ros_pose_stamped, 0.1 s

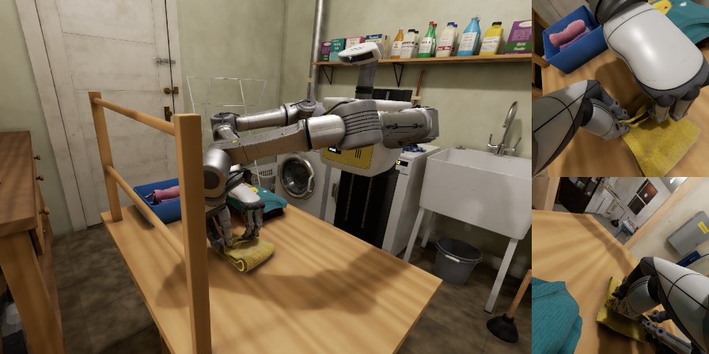R 612 21 841, 10 21 -97, -2 98 21, 3, tips 16 38 135, 24 57 136, 6 58 138, -11 51 131. L 700 14 840, -14 37 -92, 6 93 36, 0, tips 17 -39 135, 26 -54 136, 6 -56 135, -12 -51 132. Base. Camera 1026 521 1252, -63 -69 -34, -75 66 4
right_pose: {position: {x: 0.6116, y: 0.0205, z: 0.8408}, orientation: {x: -0.005, y: 0.993, z: 0.105, w: 0.052}}
right_gripper: {position: 0.0032}
right_thumb: {thumb_x: 0.0164, thumb_y: 0.0380, thumb_z: 0.1349}
right_index: {index_x: 0.0244, index_y: 0.0568, index_z: 0.1364}
right_middle: {middle_x: 0.0065, middle_y: 0.0579, middle_z: 0.1379}
right_ring: {ring_x: -0.0114, ring_y: 0.0514, ring_z: 0.1314}
left_pose: {position: {x: 0.7000, y: 0.0140, z: 0.8401}, orientation: {x: -0.018, y: -0.980, z: -0.186, w: 0.074}}
left_gripper: {position: 0.0000}
left_thumb: {thumb_x: 0.0165, thumb_y: -0.0389, thumb_z: 0.1351}
left_index: {index_x: 0.0264, index_y: -0.0535, index_z: 0.1356}
left_middle: {middle_x: 0.0064, middle_y: -0.0564, middle_z: 0.1348}
left_ring: {ring_x: -0.0115, ring_y: -0.0514, ring_z: 0.1317}
base: {forward: 0.0000, left: 0.0000, turn_left: 0.000}

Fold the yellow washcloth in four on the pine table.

right_pose: {position: {x: 0.6109, y: 0.0173, z: 0.8379}, orientation: {x: -0.004, y: 0.993, z: 0.105, w: 0.050}}
right_gripper: {position: 0.0000}
right_thumb: {thumb_x: 0.0193, thumb_y: 0.0617, thumb_z: 0.1261}
right_index: {index_x: 0.0214, index_y: 0.0409, index_z: 0.1308}
right_middle: {middle_x: 0.0064, middle_y: 0.0479, middle_z: 0.1327}
right_ring: {ring_x: -0.0114, ring_y: 0.0516, ring_z: 0.1313}
left_pose: {position: {x: 0.6991, y: 0.0114, z: 0.8372}, orientation: {x: -0.019, y: -0.979, z: -0.188, w: 0.076}}
left_thumb: {thumb_x: 0.0196, thumb_y: -0.0624, thumb_z: 0.1260}
left_index: {index_x: 0.0215, index_y: -0.0397, index_z: 0.1296}
left_middle: {middle_x: 0.0058, middle_y: -0.0514, middle_z: 0.1328}
left_ring: {ring_x: -0.0115, ring_y: -0.0519, ring_z: 0.1317}
base: {forward: 0.0001, left: 0.0000, turn_left: 0.000}
